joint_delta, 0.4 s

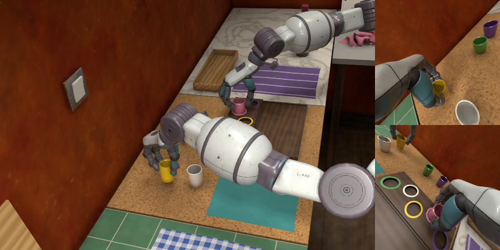R joints 67 56 -52 101 -131 59 -151, 764 -307 58, 0 1 -100, 98 21 0, 41, tips 21 24 153, 34 84 154, 8 87 154. L joints 81 17 -46 60 46 -62 0, 966 71 69, 1 0 -100, -88 47 -1, 38, tips 21 -19 153, 33 -79 155, 9 -76 155. Torso joints 471. Camera 625 1017 916, 21 -79 -58, -98 -18 -10

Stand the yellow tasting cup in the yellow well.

R516507506511517521497522t500489500i500515500m500512500 L488497477620431431652484t501481497i499510497m500509497 T501
